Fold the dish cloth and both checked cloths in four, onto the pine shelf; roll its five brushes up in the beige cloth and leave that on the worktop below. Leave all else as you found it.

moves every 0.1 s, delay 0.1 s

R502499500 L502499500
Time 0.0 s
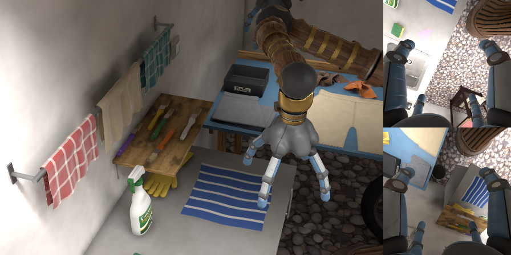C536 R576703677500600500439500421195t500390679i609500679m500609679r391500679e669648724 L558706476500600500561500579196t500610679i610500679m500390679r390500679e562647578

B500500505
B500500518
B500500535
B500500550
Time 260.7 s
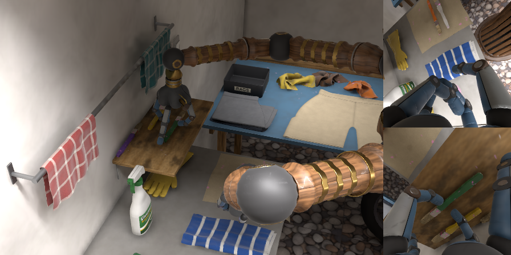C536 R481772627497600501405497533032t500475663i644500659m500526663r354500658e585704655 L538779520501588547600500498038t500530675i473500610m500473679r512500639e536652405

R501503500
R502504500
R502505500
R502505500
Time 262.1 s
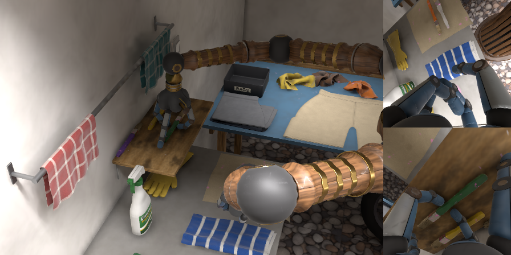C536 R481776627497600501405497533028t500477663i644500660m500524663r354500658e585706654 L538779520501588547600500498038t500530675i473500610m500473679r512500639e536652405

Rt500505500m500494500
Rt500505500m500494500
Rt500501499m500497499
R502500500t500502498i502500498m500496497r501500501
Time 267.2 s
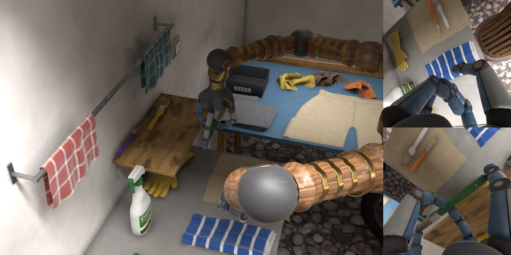C536 R522767613497600501405497532014t500483662i619500675m500517663r381500675e608709672 L538779520501588548600500498038t500530675i473500610m500473679r512500639e536652406

R537513488
R536517488500500498500
R535522488e515515503
R533525488e517516503
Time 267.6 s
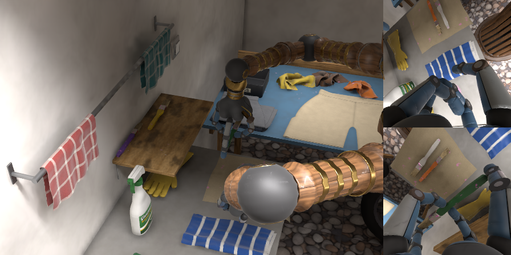C536 R538774607498600500405498532014t500483662i619500675m500517663r381500675e617716675 L538779520501588547600500498038t500530675i473500610m500473679r512500639e536652406

R532527489e518520501
R530529489e517520500
R528529491e517518500
R524529492e516517499
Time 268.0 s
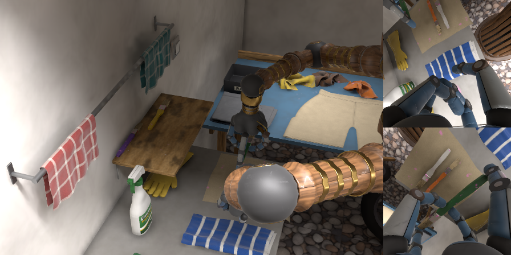C536 R552787602499600500405498532014t500483662i619500675m500517663r381500675e625724675 L538779520501588547600500498038t500530675i473500610m500473679r512500639e536652406

R520528493e514516498
R517527494e512515498
R515526495e511514498
R513526496e510512498
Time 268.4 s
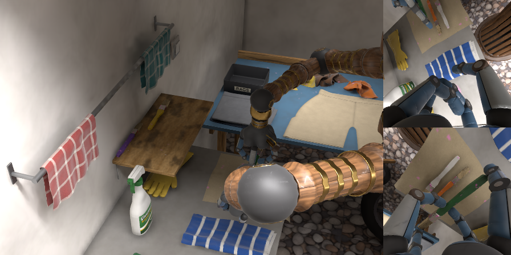C536 R560800599499600500405499532014t500483662i619500675m500517663r381500675e632731675 L538779520501588547600500498038t500530675i473500610m500473679r512500639e535652406

R511525497
R510523497
R508521497
R506519498
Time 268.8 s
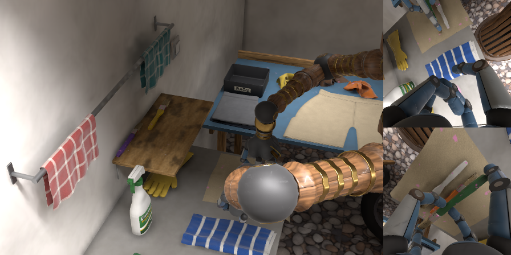C536 R564811598499600500405499532014t500483662i619500675m500517663r381500675e636736673 L538779520501588547600500498038t500530675i473500610m500473679r512500639e535652406

R505516499
R503509499
hold
hold
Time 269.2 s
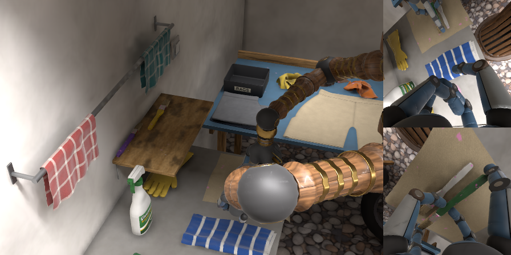C536 R566817597499600500405499532014t500483662i619500675m500517663r381500675e638740672 L538779520501588547600500498038t500530675i473500610m500473679r512500639e535652406

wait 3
Rt500505497i497500502m499495497
R500499500
hold
hold
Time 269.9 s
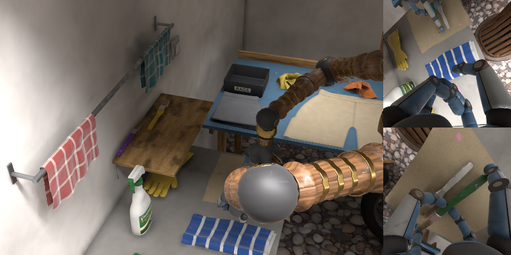C536 R565817597499600500405499532014t500484662i619500676m500517663r381501675e638740672 L538779520501588547600500498038t500530675i473500610m500473679r512500639e535652406

hold
R501501500
R501503500
R502505500
R502505500
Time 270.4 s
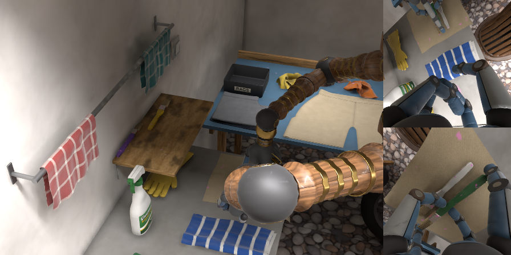C536 R565818597499600500405499532014t500484662i619500676m500517663r381501675e638740672 L538779520501588547600500498038t500530675i473500610m500473679r512500639e535652406

R501505499
R501505499
R501505499
R501505500
